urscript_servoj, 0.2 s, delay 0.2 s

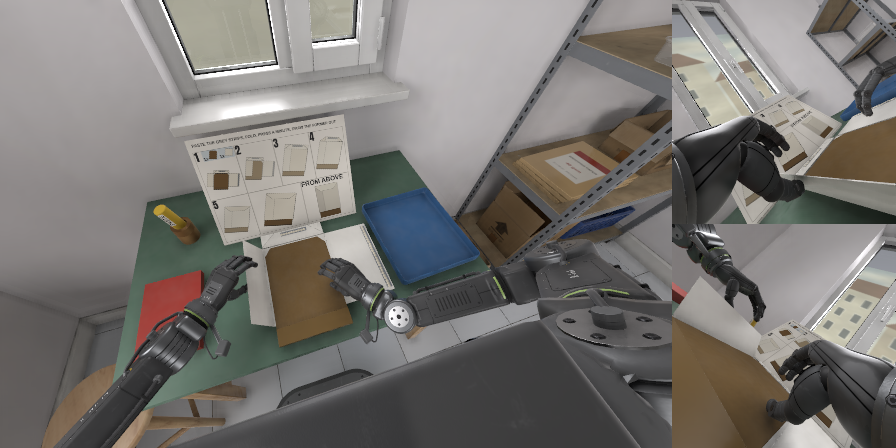R joints 35 53 -101 115 103 48 -57, 381 -76 40, 57 42 -70, 57 42 71, 35, tips 12 18 104, 18 65 105, 3 66 105, -10 66 102, -23 68 92. L joints -8 46 -32 117 -13 -1 50, 424 106 86, 50 -49 -71, -58 42 -70, 40, tips 12 -13 105, 18 -65 105, 3 -66 105, -11 -66 102, -23 -68 92. Torso joints 731. Base. Camera 122 -21 632, 57 -17 -80, -28 -96 0
servoj([0.6155, 0.9298, -1.7681, 2.0008, 1.7962, 0.8321, -1.0028]) # right
rq_move(145) # right
set_thumb([0.012, 0.018, 0.104]) # right
set_index([0.018, 0.065, 0.105]) # right
set_middle([0.003, 0.066, 0.105]) # right
set_ring([-0.010, 0.066, 0.102]) # right
set_little([-0.023, 0.068, 0.092]) # right
servoj([-0.1384, 0.8049, -0.5649, 2.0438, -0.2293, -0.0213, 0.8727]) # left
rq_move(127) # left
set_thumb([0.012, -0.013, 0.105]) # left
set_index([0.018, -0.065, 0.105]) # left
set_middle([0.003, -0.066, 0.105]) # left
set_ring([-0.011, -0.066, 0.102]) # left
set_little([-0.023, -0.068, 0.092]) # left
set_torso([0.731])
set_base([0.000, 0.000, 0.0000])

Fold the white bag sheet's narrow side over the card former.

servoj([0.6145, 0.9261, -1.7683, 1.9935, 1.7931, 0.8326, -0.9985]) # right
rq_move(97) # right
set_thumb([0.013, 0.003, 0.105]) # right
set_index([0.018, 0.066, 0.105]) # right
servoj([-0.1861, 0.5354, -0.5409, 2.0678, -0.2251, -0.2716, 0.9093]) # left
rq_move(129) # left
set_thumb([0.013, -0.014, 0.105]) # left
set_middle([0.003, -0.065, 0.105]) # left
set_base([0.000, 0.000, 0.0003])
